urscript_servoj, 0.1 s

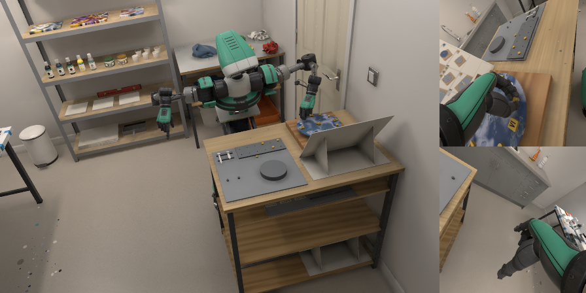R joints 118 106 -71 121 83 -90 32, 400 -475 177, -1 0 -100, 94 -35 0, 70, tips 15 -12 123, 16 102 125, 6 44 74, -10 40 66, -22 39 60. L joints 83 108 -60 129 117 -61 -25, 397 321 78, -1 0 -100, -70 71 0, 6, tips 16 -36 124, 23 -57 125, 6 -57 125, -10 -43 56, -22 -42 51. Torso joints 158. Base. Camera 2097 -416 1246, -80 10 -59, 21 97 -12
servoj([2.0594, 1.8562, -1.2330, 2.1054, 1.4462, -1.5659, 0.5543]) # right
rq_move(69) # right
set_thumb([0.015, -0.012, 0.123]) # right
set_index([0.016, 0.102, 0.125]) # right
set_middle([0.006, 0.044, 0.074]) # right
set_ring([-0.010, 0.040, 0.066]) # right
set_little([-0.022, 0.039, 0.060]) # right
servoj([1.4527, 1.8789, -1.0402, 2.2454, 2.0373, -1.0592, -0.4446]) # left
rq_move(240) # left
set_thumb([0.016, -0.036, 0.124]) # left
set_index([0.023, -0.057, 0.125]) # left
set_middle([0.006, -0.057, 0.125]) # left
set_ring([-0.010, -0.043, 0.056]) # left
set_little([-0.022, -0.042, 0.051]) # left
set_torso([0.158])
set_base([0.000, 0.000, 0.0000])

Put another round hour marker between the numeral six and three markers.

servoj([2.0596, 1.8552, -1.2324, 2.1052, 1.4461, -1.5668, 0.5550]) # right
rq_move(70) # right
set_thumb([0.016, -0.012, 0.123]) # right
set_index([0.015, 0.105, 0.124]) # right
set_little([-0.021, 0.039, 0.060]) # right
servoj([1.4521, 1.8772, -1.0402, 2.2444, 2.0360, -1.0600, -0.4432]) # left
rq_move(239) # left
set_thumb([0.016, -0.035, 0.124]) # left
set_index([0.023, -0.058, 0.125]) # left
set_middle([0.006, -0.058, 0.125]) # left
set_ring([-0.010, -0.044, 0.056]) # left
set_base([0.000, 0.000, -0.0003])
